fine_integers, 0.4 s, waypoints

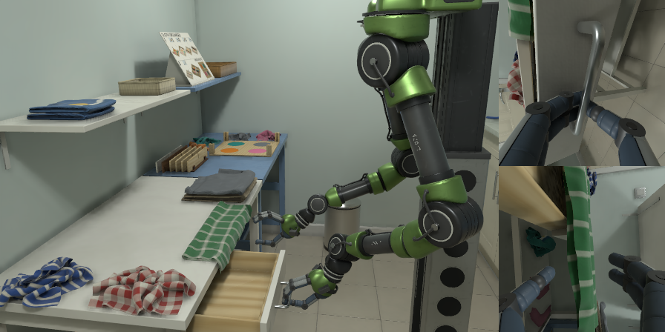R 473 -131 795, 95 31 -8, 7 3 100, 69, tips 0 -44 145, 12 42 147, -12 42 147. L 334 169 719, 87 16 -46, -45 -8 -89, 0, tips 0 5 144, 12 0 143, -12 -3 145. Base. Camera 191 1280 1451, 20 -94 -28, -98 -20 -3
47292,-13089,79500,10860,15015,13867,6911,0,-4386,14514,1152,4234,14663,-1151,4235,14664,33400,16885,71932,-16629,13819,-8418,0,0,527,14364,1151,5,14327,-1152,-347,14452,0,0,0

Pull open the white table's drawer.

47227,-13073,79538,10852,15011,13867,6947,0,-4413,14514,1151,4270,14665,-1151,4271,14666,31734,17081,72265,-16819,13983,-8289,0,0,-1593,13129,1152,1190,13657,-1151,1019,13737,1,7,3
